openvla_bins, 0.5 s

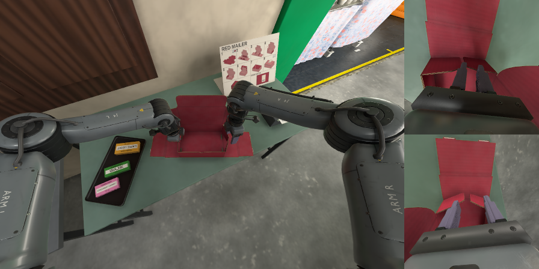R 151 11 707, 3 55 83, 22 81 -54, 54. L -129 7 734, 1 22 98, 2 -98 22, 25. Base. Head 0 62. Camera 732, 0 -47 -88

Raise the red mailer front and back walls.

137 131 145 146 144 166 120 128 128 128 128 128 128 68 128 128 128 128 128
